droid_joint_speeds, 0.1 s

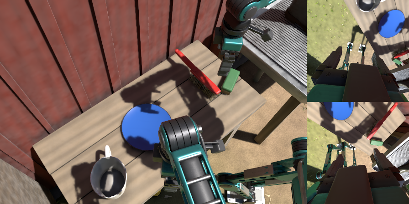R joints -9 126 13 122 122 -73 34, 344 -324 378, 0 0 -100, 0 -100 0, 94. L joints 107 16 -95 82 -74 92 -114, 472 29 376, 0 0 -100, 0 -100 0, 94. Torso joints 116. Camera 497 222 1050, 5 -48 -87, -99 -12 0

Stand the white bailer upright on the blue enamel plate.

[0.00, 0.00, 0.00, 0.00, 0.00, 0.00, 0.00, 0.00, 0.00, 0.00, 0.00, 0.00, 0.00, 0.00, 0.00, 0.00, 0.000]
